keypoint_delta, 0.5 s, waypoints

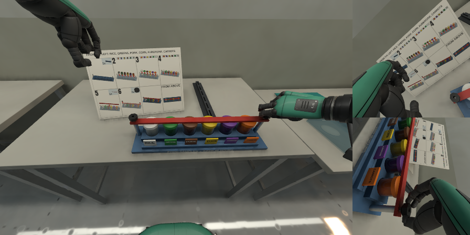R 337 285 314, 11 76 64, -95 -11 30, 22, tips 15 28 124, 23 65 126, 6 64 125, -10 43 56, -22 42 51. L -207 110 309, 0 100 -1, 11 -1 -99, 27, tips 16 -18 106, 16 -75 107, 6 -43 74, -10 -41 66, -22 -39 59. Base. Head -2 34. Camera 411, 1 70 72, 100 -1 0

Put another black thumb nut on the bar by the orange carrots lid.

R508474509497514485474513484t500494500i500507500m500508500r500500501l501499501 L547584496527501506474500493t500501500i500499500m500500500r500500500l501500500 B500500500 E501499
